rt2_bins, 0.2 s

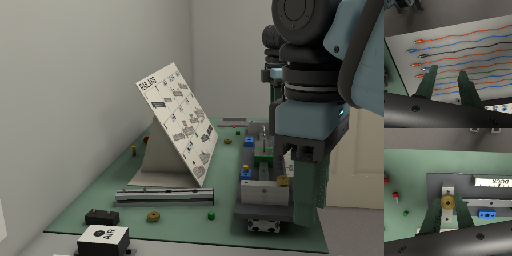R 375 -379 999, 0 0 -100, -26 97 0, 23. L 367 380 1067, -1 0 -100, 38 92 0, 36. Base. Camera 425 764 1268, 18 -94 -28, -98 -17 -3

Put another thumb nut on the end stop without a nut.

0 128 128 126 128 128 128 255 128 128 128 128 128 128 171 128 128 128
